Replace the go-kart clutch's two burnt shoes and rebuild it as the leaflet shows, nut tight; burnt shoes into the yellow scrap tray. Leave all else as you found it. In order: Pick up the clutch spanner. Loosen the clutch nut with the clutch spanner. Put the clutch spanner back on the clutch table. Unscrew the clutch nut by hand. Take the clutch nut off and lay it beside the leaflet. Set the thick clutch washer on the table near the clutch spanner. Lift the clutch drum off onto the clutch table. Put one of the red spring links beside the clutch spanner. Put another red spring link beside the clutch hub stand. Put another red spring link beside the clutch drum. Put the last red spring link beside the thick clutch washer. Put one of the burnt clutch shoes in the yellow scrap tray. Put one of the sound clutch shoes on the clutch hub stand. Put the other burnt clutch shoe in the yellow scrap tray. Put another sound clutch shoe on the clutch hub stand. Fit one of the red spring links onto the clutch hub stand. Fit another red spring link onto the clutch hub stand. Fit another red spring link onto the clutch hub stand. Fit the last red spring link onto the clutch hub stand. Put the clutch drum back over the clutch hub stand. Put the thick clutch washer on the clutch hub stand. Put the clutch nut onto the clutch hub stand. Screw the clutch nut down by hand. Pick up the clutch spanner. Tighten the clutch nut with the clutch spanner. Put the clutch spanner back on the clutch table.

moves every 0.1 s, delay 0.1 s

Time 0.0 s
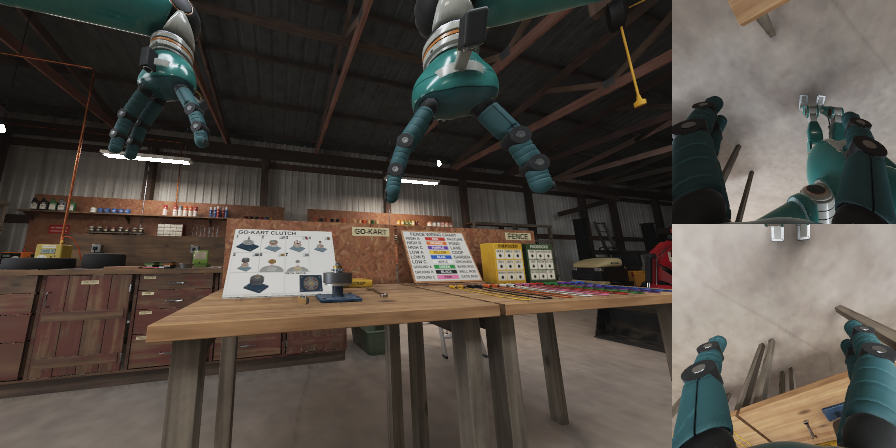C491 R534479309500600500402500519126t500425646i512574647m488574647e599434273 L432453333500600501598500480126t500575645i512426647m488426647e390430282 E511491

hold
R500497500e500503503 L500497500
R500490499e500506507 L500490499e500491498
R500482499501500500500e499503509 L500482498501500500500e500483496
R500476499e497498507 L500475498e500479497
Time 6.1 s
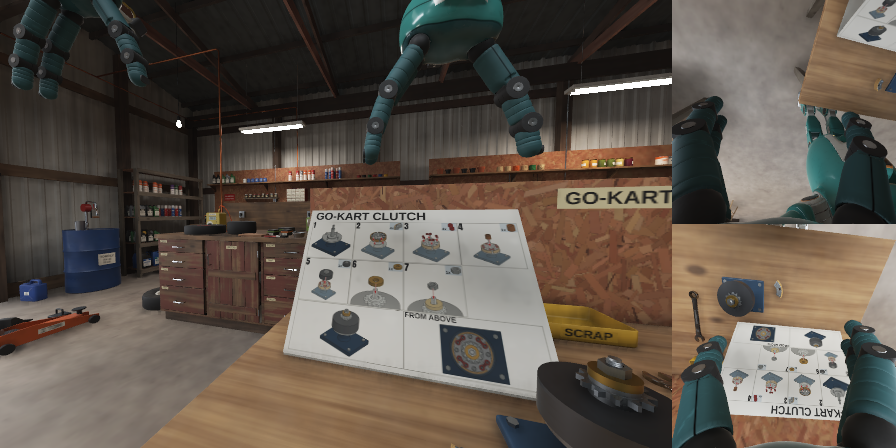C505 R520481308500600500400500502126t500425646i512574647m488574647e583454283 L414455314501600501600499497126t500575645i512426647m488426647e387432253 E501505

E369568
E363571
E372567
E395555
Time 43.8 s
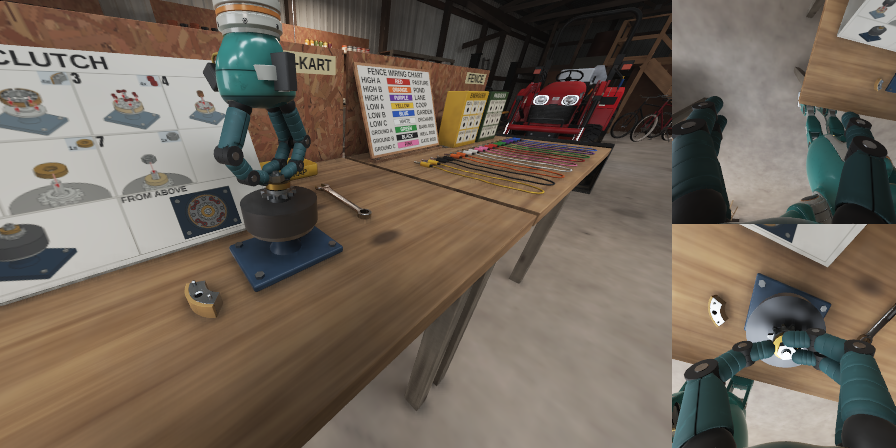C530 R480524320499600499547501588011t500483630i512507627m488515631e553461339 L379445223500600501570499571126t500575645i512426647m488426647e404422161 E454530

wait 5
R501501501501499500500
R500500501501493500500e500496500
R500499501500486500500t500509495m500490495
R500499500500474499500t500509496
R500499500500462499500
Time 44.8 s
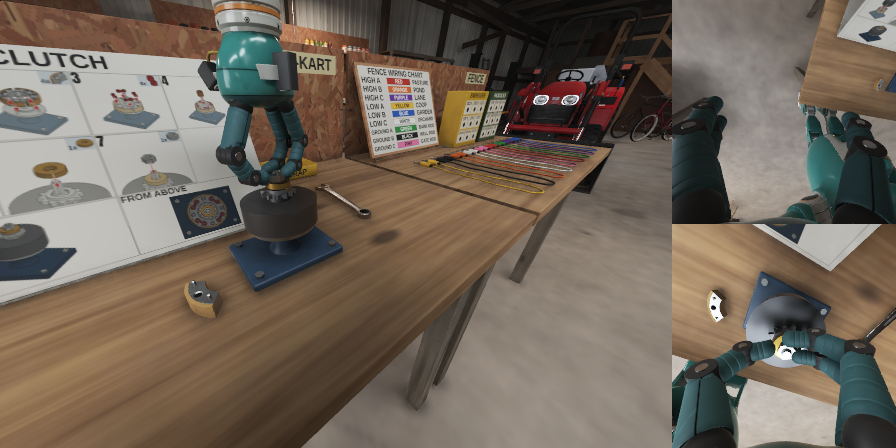C530 R480523320499600500533501594011t500483630i512507627m488515631e552461339 L379445223500600501570499571126t500575645i512426647m488426647e404422161 E454530

R499499500500453500500t500508496m500491495
R499499499500447500500i500501500
R499499499500445500500i500501501e499499500
R499499499500445500500
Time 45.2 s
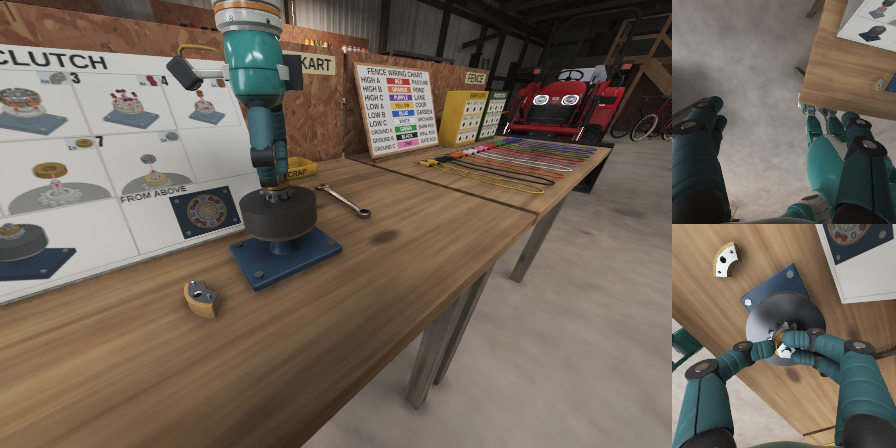C530 R480523319500600500463501593010t500483630i512507627m488514631e552461339 L379445223500600501570499571126t500575645i512426647m488426647e404422161 E454530

R499499498500444500500t500507496m500492496
R499499498500443500500
R499499498499444500500
R500499498499444500500m500493496e501498499
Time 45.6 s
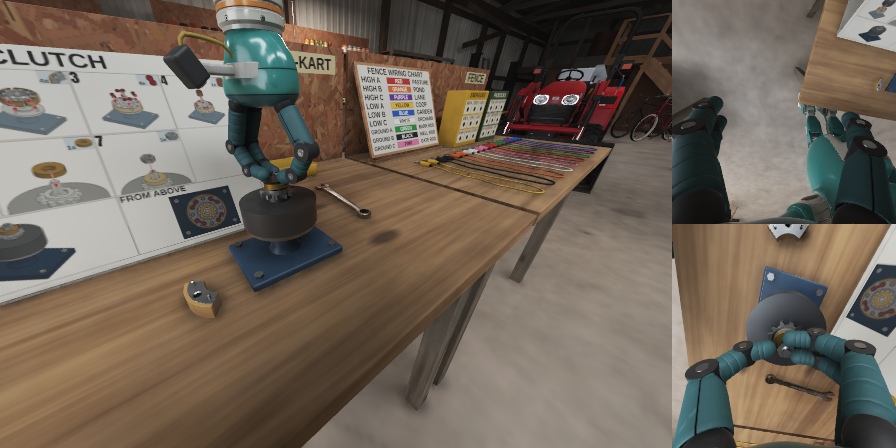C530 R481523319501600500406501535010t500483630i512507628m488514631e553462339 L379445223500600501570500571126t500575645i512426647m488426647e404422161 E454530

R500499498500444500500
R501499498500444500500
R501499498499443500500
R501499498499444500500i500501500
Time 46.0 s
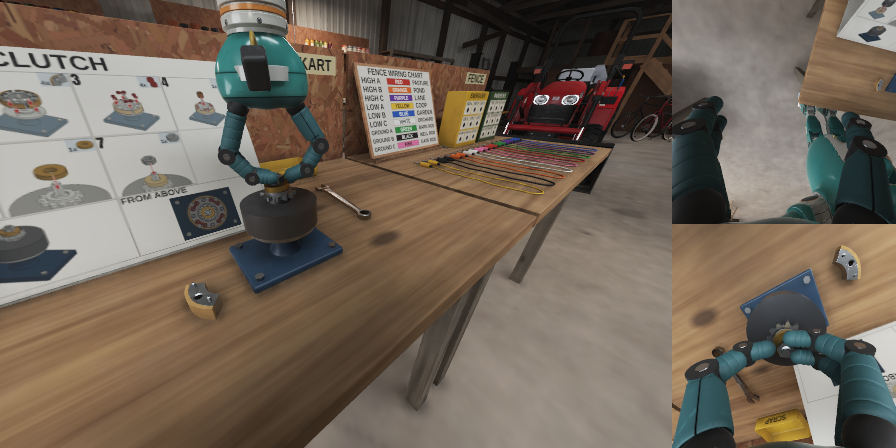C530 R482524319501600500411501455010t500483630i512507628m488514631e554462338 L379446223500600501570500571126t500575645i512426647m488426647e404422161 E454530

R501499499500444500500t500507496e502498500
R501499499500444500500
R502499499499444500500
R502499499499444500500
